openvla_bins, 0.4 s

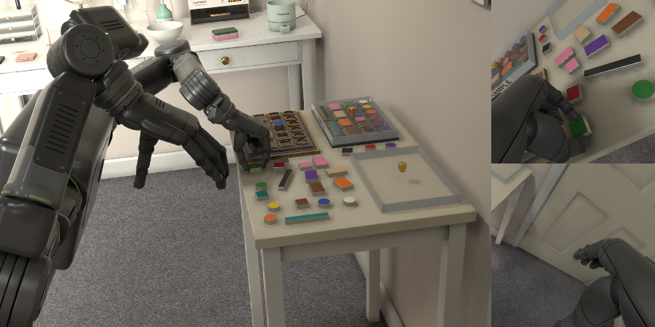R -95 20 940, 8 89 44, 100 -8 -1, 96, tips 15 -12 123, 21 106 124, 4 106 125, -13 107 122, -28 104 102. L 23 0 1524, 10 89 44, -98 16 -9, 13, tips 15 -25 125, 15 -64 126, 7 -43 74, -10 -40 66, -21 -39 59. Base. Camera 684, -8 -90 -44

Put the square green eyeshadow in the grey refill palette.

128 128 128 128 128 128 255 128 128 128 128 128 128 128 128 128 128 128 128 128 128 128 127 115 123 128 128 128 0 129 123 126 128 133 126 128 128 126 128 128 126 128 128 126 128 128 128
